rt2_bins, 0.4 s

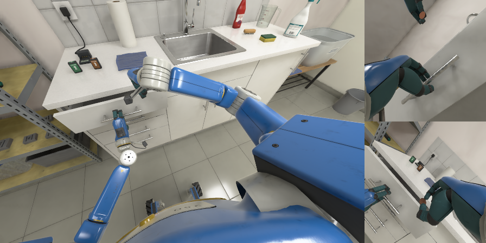R 560 16 219, 33 11 -94, 89 29 34, 7, tips 18 31 107, 18 61 108, 6 45 64. L 601 142 67, 96 7 -26, -26 -2 -96, 22, tips 15 -29 125, 21 -66 125, 4 -65 125. Base. Camera 124 -24 540, 57 -19 -79, -32 -95 0

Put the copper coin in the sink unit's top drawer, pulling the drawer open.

0 128 128 128 128 128 128 255 128 128 128 128 128 128 128 128 128 128 128 128 128 128 128 236 128 123 128 128 133 128 128 133 128 128 128 128
